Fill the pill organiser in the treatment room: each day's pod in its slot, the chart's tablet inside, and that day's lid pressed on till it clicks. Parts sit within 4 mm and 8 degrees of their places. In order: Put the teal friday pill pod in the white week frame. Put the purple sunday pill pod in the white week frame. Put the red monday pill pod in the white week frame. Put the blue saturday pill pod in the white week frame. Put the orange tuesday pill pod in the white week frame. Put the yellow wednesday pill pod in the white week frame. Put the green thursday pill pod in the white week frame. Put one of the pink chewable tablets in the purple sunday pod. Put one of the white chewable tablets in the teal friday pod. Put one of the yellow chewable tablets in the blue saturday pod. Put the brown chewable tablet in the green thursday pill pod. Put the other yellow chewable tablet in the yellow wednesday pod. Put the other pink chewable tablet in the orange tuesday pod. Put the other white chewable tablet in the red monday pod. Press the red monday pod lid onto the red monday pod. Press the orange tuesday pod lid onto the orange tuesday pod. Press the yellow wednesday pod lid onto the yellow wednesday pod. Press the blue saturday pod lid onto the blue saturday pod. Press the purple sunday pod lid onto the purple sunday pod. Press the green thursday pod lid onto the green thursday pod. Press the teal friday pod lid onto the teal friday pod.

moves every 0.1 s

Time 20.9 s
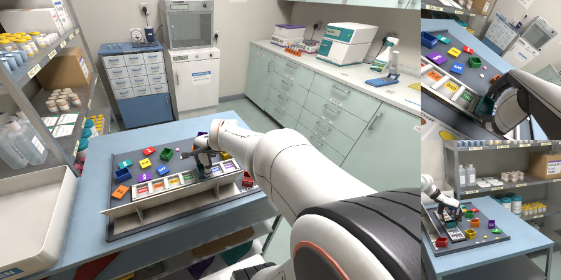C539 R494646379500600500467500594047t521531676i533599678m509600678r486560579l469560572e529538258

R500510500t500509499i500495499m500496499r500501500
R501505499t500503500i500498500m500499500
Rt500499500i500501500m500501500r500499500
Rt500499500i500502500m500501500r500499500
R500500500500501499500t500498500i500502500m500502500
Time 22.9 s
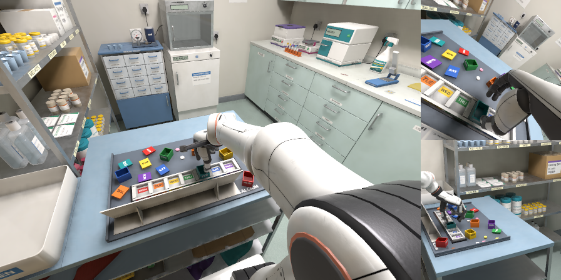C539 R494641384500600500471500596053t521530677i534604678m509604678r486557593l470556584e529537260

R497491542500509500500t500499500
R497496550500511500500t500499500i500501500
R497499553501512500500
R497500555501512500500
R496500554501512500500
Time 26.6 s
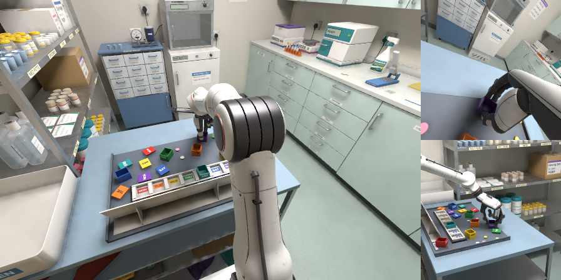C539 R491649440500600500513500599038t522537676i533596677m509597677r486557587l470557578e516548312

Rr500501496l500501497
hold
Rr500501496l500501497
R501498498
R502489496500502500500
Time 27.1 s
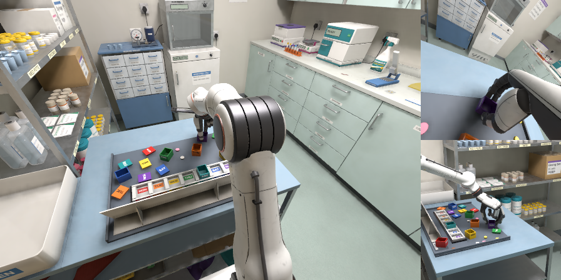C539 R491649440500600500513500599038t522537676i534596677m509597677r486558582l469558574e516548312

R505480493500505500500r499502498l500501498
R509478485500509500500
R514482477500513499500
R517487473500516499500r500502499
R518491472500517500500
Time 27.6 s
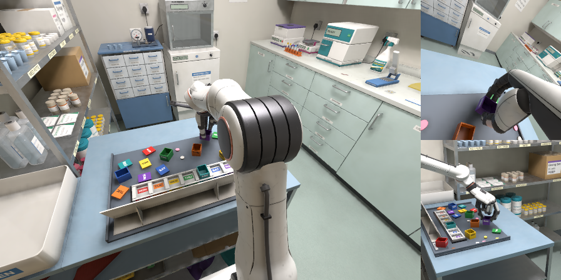C539 R497640431500600501532499595038t522537676i534596677m509597677r486560580l469559572e518543302

R518495471499517500500
R518496471499517499500
R518497472499518499500
R518497472499518500500
R518497472498517500500
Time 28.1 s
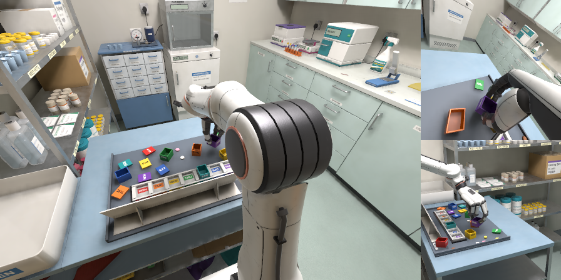C539 R506637416499600501561499579038t522537676i534596677m509597677r486561579l469559572e520540292

R518497471498517499500
R518497471499517499500
R517497471499517499500
R518498472498518500500
R518499472498518500500
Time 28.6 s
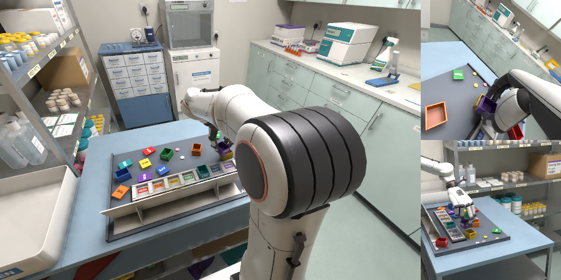C539 R515636402500600501582500558038t522537676i534596677m509597677r486561579l469559572e522538284

R517502474499516499500
R515507476499514499500
R511513482498510500500
R507516489498507500500
R504512495
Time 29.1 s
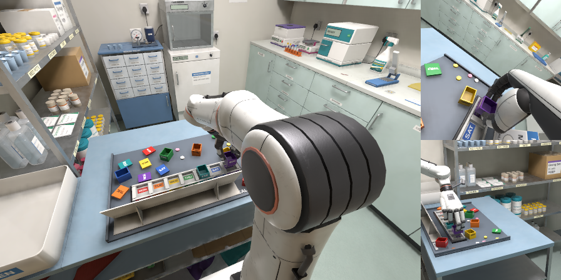C539 R522640390499600501594500534038t522538676i534596677m509597677r486561579l469559572e523538282

hold
hold
R500499499
R500501499
R500507499
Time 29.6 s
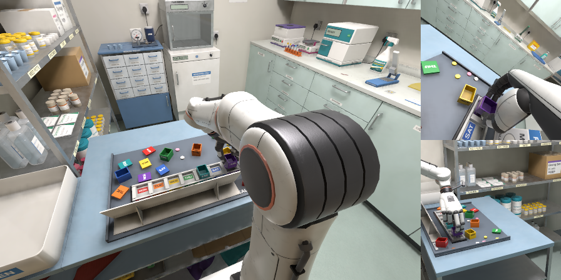C539 R522642389500600500594500534038t522538676i534596677m509597677r486561579l469559572e523538282

R500513499499499499500
R500514500
R500512500500500500500t500507498i499497499m500497499
Rt500503500i500499500m500499500
R501501499t500499500i500501500m500501500
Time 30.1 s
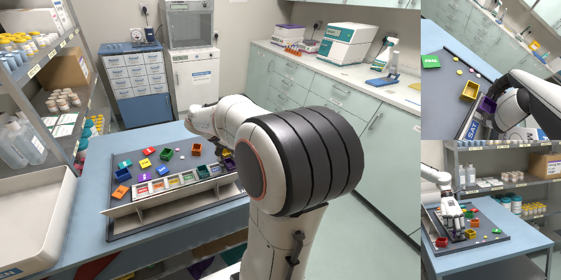C539 R522648389500600499594500534039t521537676i534597677m509597677r486561579l469559572e522538285

Rt500499500i500501500m500501500
Rt500498500i500502500m500502500
Rt500498500i500503500m500503500
Rt500498500
Rt500497500m500502500r500499502l500499502
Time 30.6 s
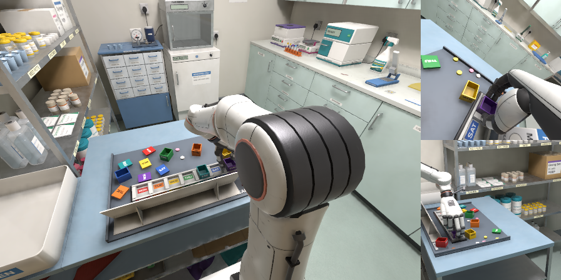C539 R522648389500600499594500534045t521534676i534600678m509601677r486561579l469559572e522538285

Ri500501500r500497509l501497508
Rt500498500m500501500r500498506l501498506
Rt500498500i500501500r500496506l502497505
Rr500497505l501498504
Rl501498504
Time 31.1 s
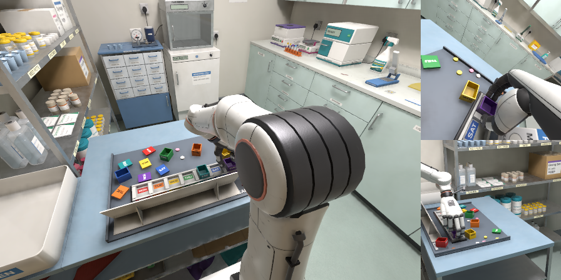C539 R522648389500600499594500534049t521531676i534602678m509602677r486556590l470555581e522538285

R500498499t500497501i500503501m499503501r500500503
R502490497500502500500r500501502l500500502
R505481495499505499500i500502500m500502500r500501502l500501502
R510481491497509499500r500501502
R513486487496512499500
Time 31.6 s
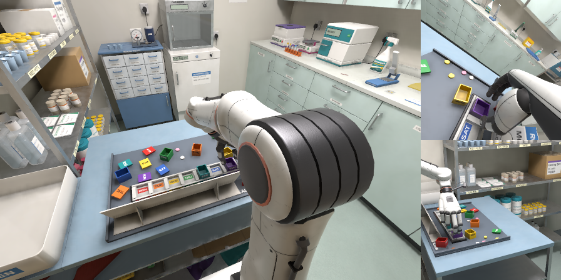C539 R525641386501600497597500525055t521528677i534604678m509604678r486557593l470555584e522538283

R516492483495515499500
R518496482495517499500
R519499482494517499500
R519500482494517500500
R518501483495517500500
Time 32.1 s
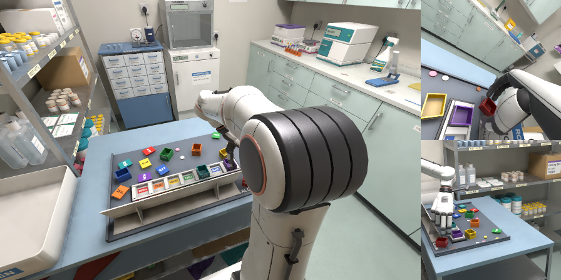C539 R534639376499599488600500494055t521528677i534604678m509604678r486557593l470555584e523538286

R517501484495516500500
R514501486495512500500
R510500490496509500500
R505500494
R502500498499502499500
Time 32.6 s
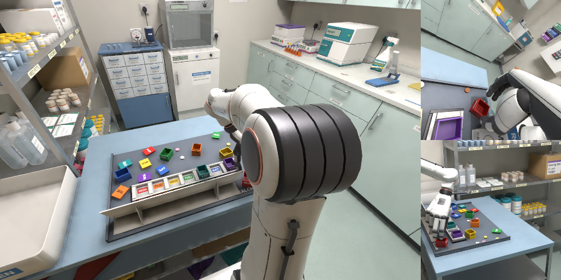C539 R539640370496599483597500477055t521528677i534604678m509604678r486557593l470555584e524539288

R501500499
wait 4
R501500499
hold
hold
R500500500
hold
R500506500
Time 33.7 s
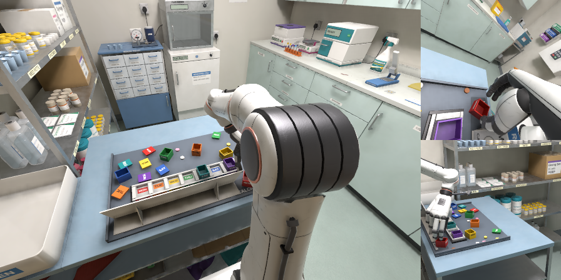C539 R540640370497598483597499476055t521528677i534604678m509604678r486557593l470555584e523539289

R500516499
R501522499
R501519500
R500513499
R500505499
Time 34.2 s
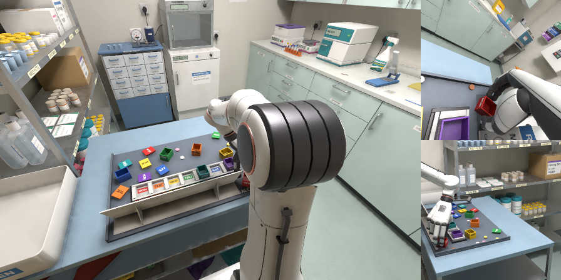C539 R540650370497598483597499476055t521528677i534604678m509604678r486557593l470555584e523540293

hold
hold
Rt501507499i500495500m500495500
Rt501513499i500490500m500489500
Rt500511500i500489500m500489500
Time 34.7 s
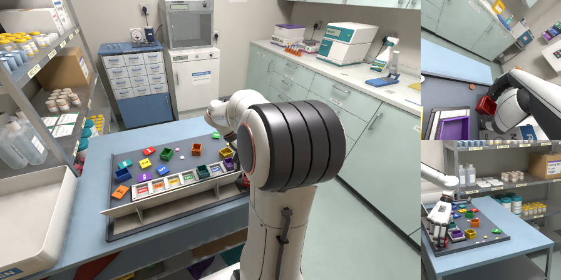C539 R540650370497598483597499476044t522534676i534599678m509599678r486557593l470555584e523540293

Rt500503500i499500500m499500500
Rt500506498i499500499m499500498r500500497l501501497
Rt501512497i499498499m500498498r500500496l501501496
Rt501510498i500495499m500495499r500500496
Ri500494499m500494499r500500496l501501496
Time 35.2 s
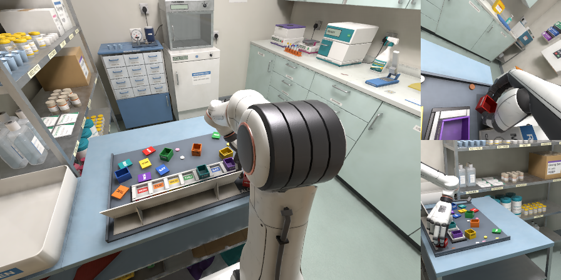C539 R540650370497598483597499476038t522539676i533598678m509598677r486557590l470556581e523540293

Rt500509498i499493498r500500496
Rt500510498i499493499m500494498r499500496l501501497
Rr499501496l500501497
R500493500
R500482500t501511498r500501496l500501497
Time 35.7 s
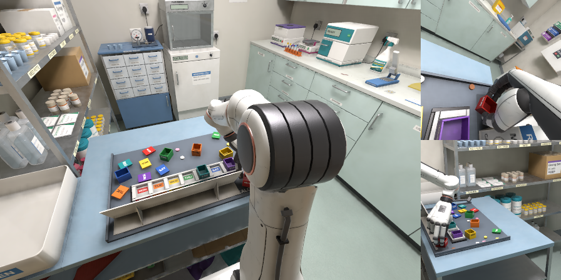C539 R540649370497598483597499476037t521538676i533597678m509597677r486558584l470558576e523540292

R501469499
R501459499i500495499r500501497l500501497
R500452500
R500450499r500502498
R496455499499499500500
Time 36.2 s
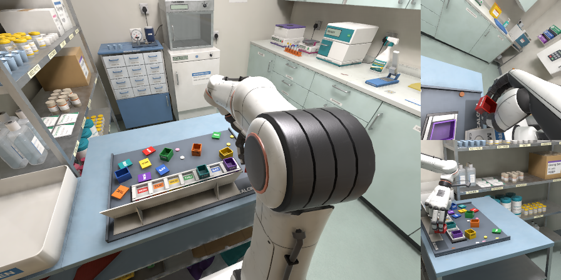C539 R540626371497599484597499476037t521538676i534597678m509597677r486559580l469559572e524538285

R489463498499498500500
R477476497499497500500r499502499
R463488495499494500500
R452498494500492500500
R449505493500492500500
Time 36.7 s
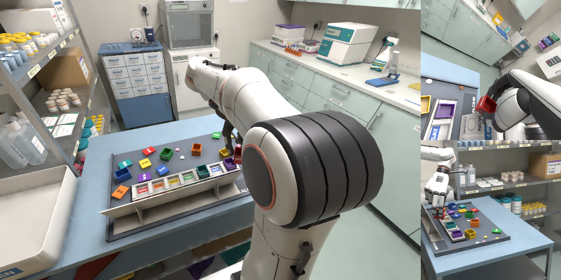C539 R527615369498599483599499483037t521538676i534597678m509597677r486561579l469559572e523538282

R449510492499492501500
R448514492499492501500
R449515493500492501500
R449515493500492501500
R450515493500492502500
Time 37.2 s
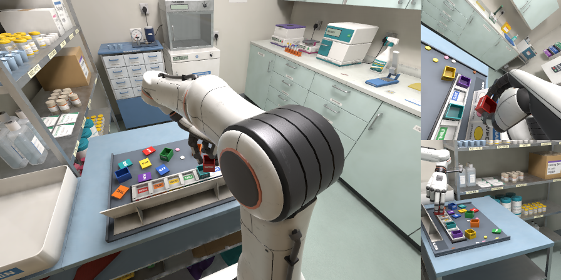C539 R497621366502598483600497500037t521538676i534597678m509597677r486561579l469559572e517539286

R449515493500492502500
R449515493500492502500
R449515492499492502500
R449515492500492501500
R450515493500492501500
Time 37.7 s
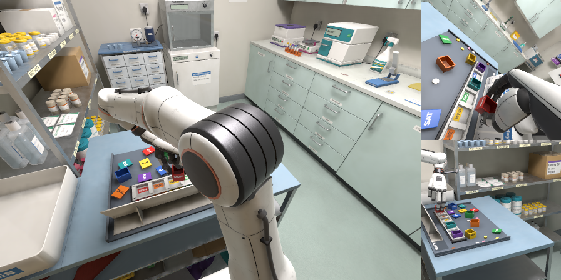C539 R469630362505598483599497515037t521538676i534597678m509597677r486561579l469559572e505542292

R451514493500492502500
R451514493500492502500
R452514493500492502500
R455515493500493502500
R464515494500494502500
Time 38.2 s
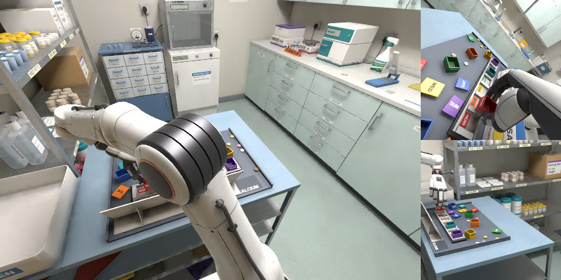C539 R443637359508598484595498530037t521538676i534597678m509597677r486561579l469559572e490549296

R476515496500496502500
R488512498
hold
R500500499500500501500
hold
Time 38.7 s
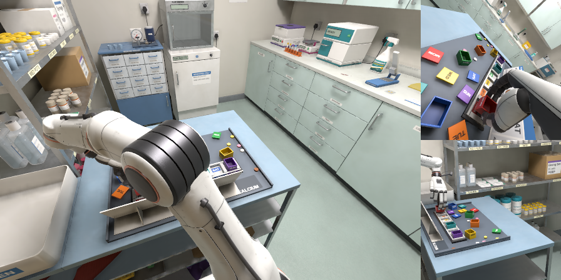C539 R436642358507598484594499533037t521538676i534597678m509597677r486561579l469559572e485552297

hold
R500507501
R500515501
R500516501
R501510500501500500500t501509498i499496499m500496499
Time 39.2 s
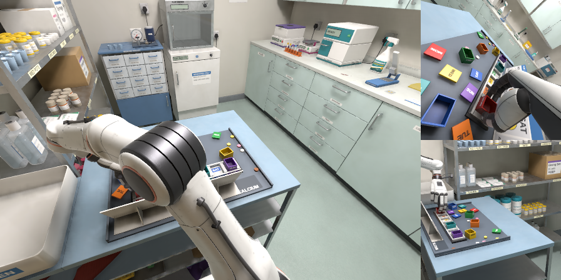C539 R435648358507598484594499533037t521538676i534597678m509597677r486561579l469559572e484553298

R502505499t500503500i500499500m500499500
Rt500499500i500501500m500501500
Rt500499500i500502500
Rt500499500i500503500m500502500
Rt500498500i500504501m500503500
Rt501496500i500506501m500504500
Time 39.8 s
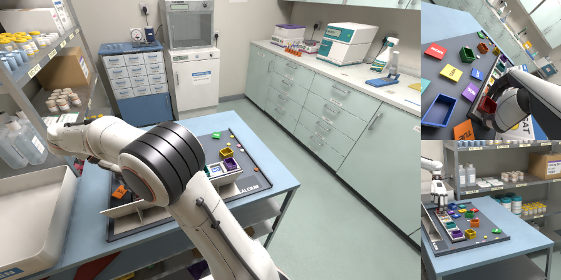C539 R435649358507599485594498533041t521535677i534597677m509599678r486561579l469559572e483553298

Rt501496500i500507501m500502500
Ri501508501
Ri501508501
Rt500501500r501500500l499500500
Ri501507501
hold
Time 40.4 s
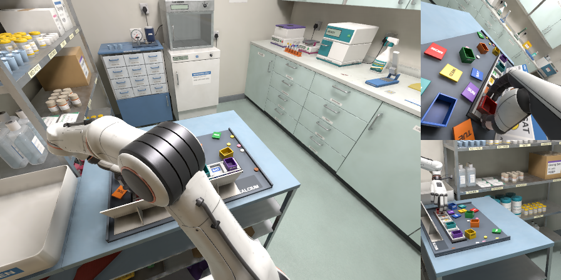C539 R435649358507599485594498533048t522532677i534602678m509601678r487561579l468559572e483553298

hold
R501491501t500494500i501511500m500505500r499497504l502498503
R498481502500499501500t500491500i501514500m500508500r499497509l501499504
R492473506501497502500i500504500r499498506l502497508
R484473511503494502500i499497500r500499504l501499504
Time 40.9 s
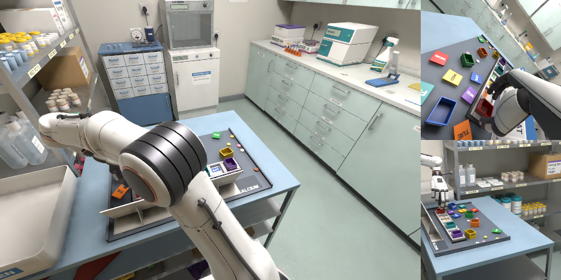C539 R432640361506599487593499536065t522525677i535614678m509609678r486558586l469557578e484553298

R475483517504491502500r500500503l502497505
R468493523506489503500l501498504
R466502525506489504500r500500503
R467505524506489505500i500499500r500500503l500500502
R473506520506490504500r500500503l500501502
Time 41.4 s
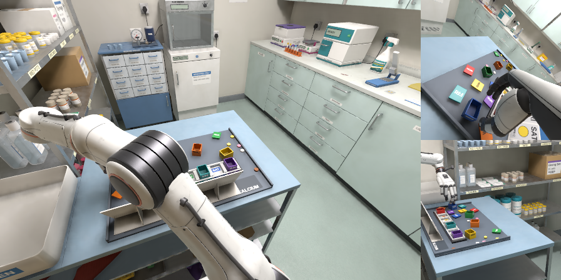C539 R415639374503600497584499554064t522524677i534609678m509609678r486558591l470554583e477559300

R481504514505493504500r500500503
R490501507503496503500
Rr500499501
hold
hold
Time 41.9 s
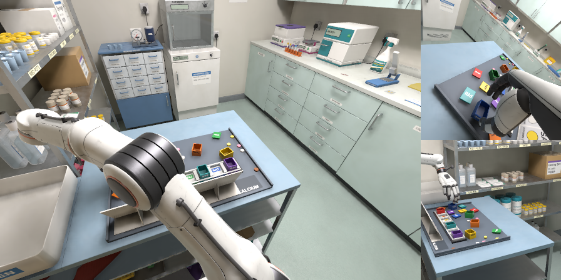C539 R411640377501600500581499558064t522524677i534609678m509609678r486557593l470555584e475561301

hold
hold
hold
R502499500
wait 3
R501510499
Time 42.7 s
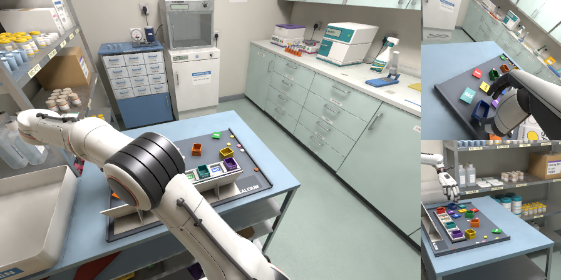C539 R411640377500600500581499558064t522524677i534609678m509609678r486557593l470555584e475560301

R501521499
R500523500
R501516500
R501507499
R501501499
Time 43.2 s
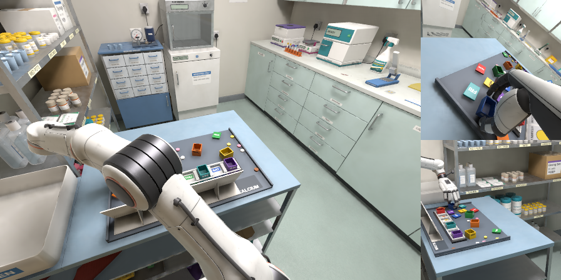C539 R411649377501600500581499558064t522524677i534609678m509609678r486557593l470555584e474562302

hold
Rt500503500i500497500m500498500
Rt500509500i500491500m500492500
Rt500512500i500489500m500489500
Rt500503500i500499500m500499500
Rt500506498i499498499m500499499r500501497l500501498
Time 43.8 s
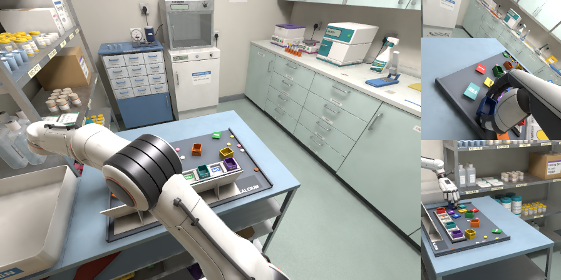C539 R411649377501600500581499558049t522531677i534601678m509602678r486557593l470555584e474562302

Rt500510498i499496499m500497499r500500496l501501496
Rt500511498i499494499r500500496
Ri500493499m499494499r500500496l501501496
Rt501511499i500492499r500500496l501501497
Rm500494499r500501496l501501497
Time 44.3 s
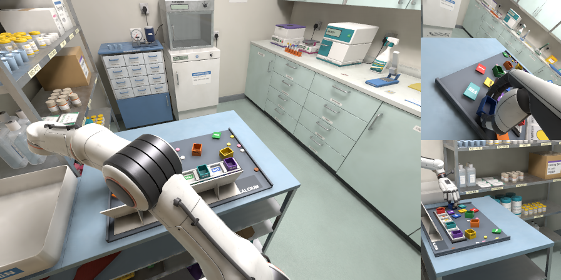C539 R411649377501600500581499558048t521533676i534601678m509602678r486557587l470557579e474562302

Rt501512498r500501496l500501497
R502497500i499494499r500501496l500501497
R506489500500498500500
R513480500500495500500r499501496l500501497
R527477501500490500500
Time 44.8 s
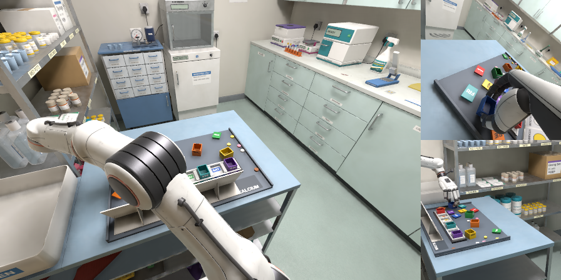C539 R413645377501600500579499561047t521533677i534601678m509602678r486558582l470558575e477559300

R540479503500486500500
R547484504500484500500t502512498r500502499l500501499
R549489503500482500500
R549492503500482500500
R548493503500482500500
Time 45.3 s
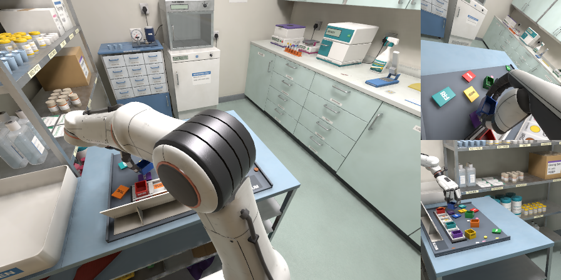C539 R435638379500600499559500581047t522533677i534601678m509601678r486560580l469560572e502542289

R548494503501483500500
R548494503501483499500
R549494503501483499500
R549494504500483500500
R548494503500483500500
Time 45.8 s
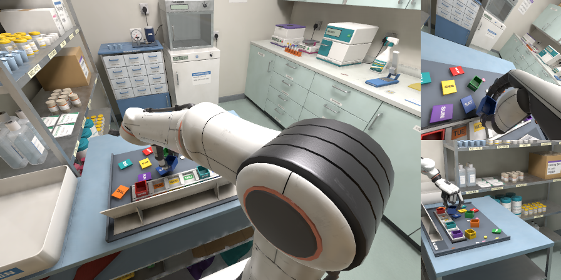C539 R460636380500600500528500596047t522533677i534601678m509601678r486560580l469560572e524537274

R548493503501482500500
R545494503501484500500
R543495504501485499500
R538497503500486499500
R534498502500487500500
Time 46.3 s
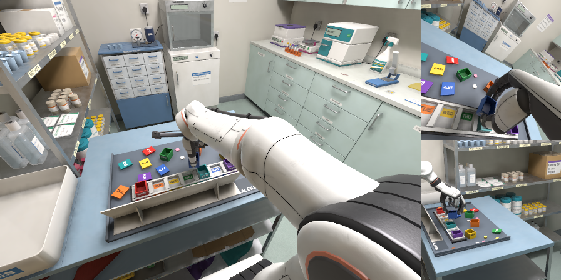C539 R487633382500600499494501600047t522533677i534601678m509601678r486560580l469560572e531538259

R533499502501489500500
R532502503501489499500
R531507502500489499500
R531510503500489499500
R524515502500491499500
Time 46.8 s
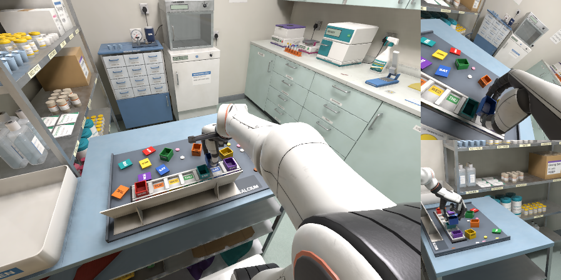C539 R504636384500600500472500596047t522533677i534601678m509601678r486560580l469560572e528538256

R516520501500494500500
R508516500
R503506500
hold
hold
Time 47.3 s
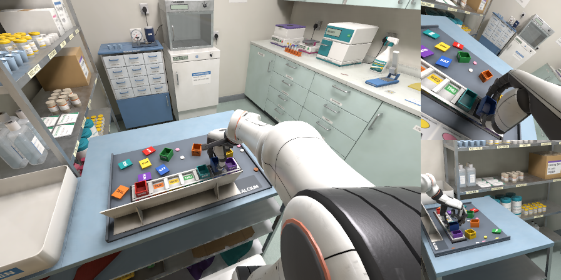C539 R508642384500600500467500594047t522533677i534601678m509601678r486560580l469560572e527537259

hold
hold
R499500500500499500500
hold
hold
hold
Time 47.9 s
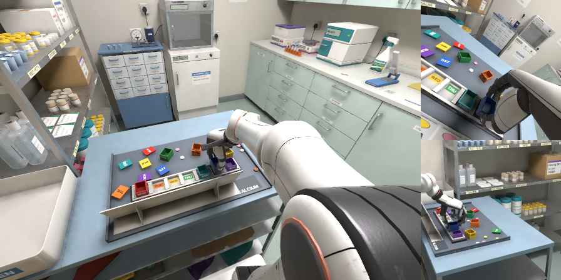C539 R508642384500600500466500594047t522533677i534601678m509601678r486560580l469560572e527537260

R500507499
R500514498501500500500
R500515498
R501510499t500509498i500495499m499496498
R501506499t500503500i500498500m500499500
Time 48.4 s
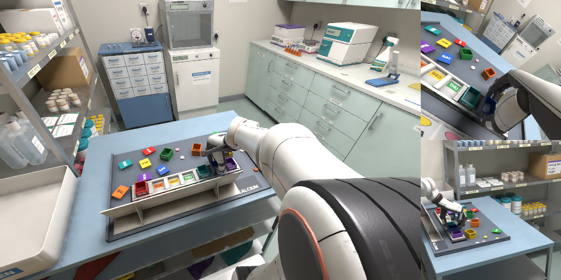C539 R508647384500600500466500594047t522532677i534601678m509601678r486560580l469560572e527537261

Rt500499500i500501500m500501500
Rt500499500i500502500m500502500
R500499500t500499500i500502500m500502500
Rt500498500i500502500m500502500
Rt500494500i500505500m500505500r500499502l500499502
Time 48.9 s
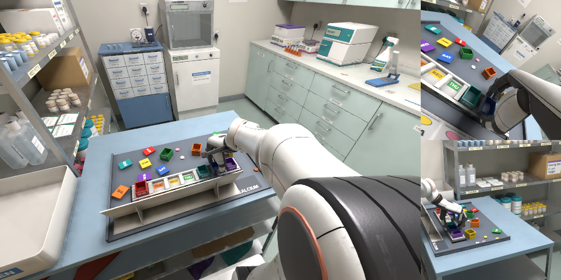C539 R508648383500600501466499594052t522530677i534603678m509604678r486560580l469560572e527537262

Rt500495500i500504500m500503500r500498506l500500504
Rm500502500r500498505l500498505
Rr500498509l501497508
Rl502496505
Rr500499506l501499503
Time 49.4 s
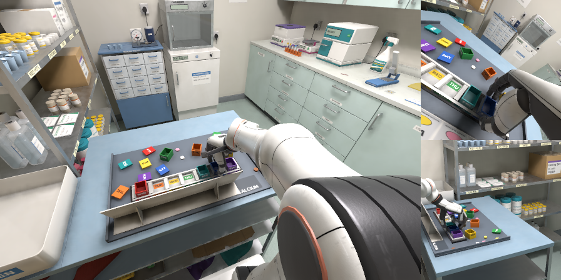C539 R508648383500600501466499594061t521525677i534607678m509607678r486557590l469556581e527537262

Rr500500503l500500502
Rr500500503l500500503
hold
R500498500t500499500i500502500m500502500
R499488502500501500500
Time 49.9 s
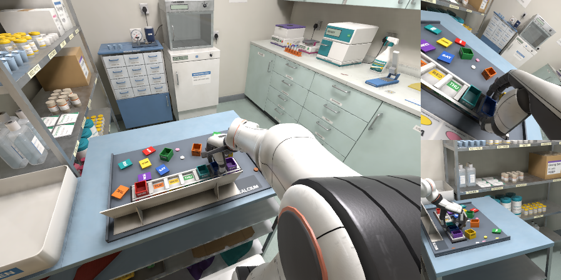C539 R508648383500600501466499594061t521525677i534608678m509607678r486557594l469556584e527537262

R496477506500502500500
R489473515500506500500
R481476526499511500500
R477487531499513500500
R475497534500513500500
